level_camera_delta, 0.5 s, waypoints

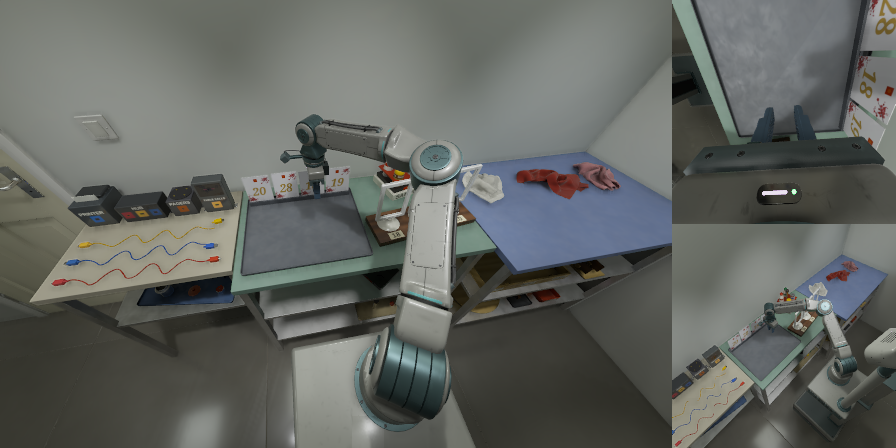R -69 523 625, 0 100 0, -19 0 98, 28. Base. Camera 714, 0 74 67, 100 0 0

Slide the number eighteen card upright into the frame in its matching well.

R500500500500500500500 B557500500
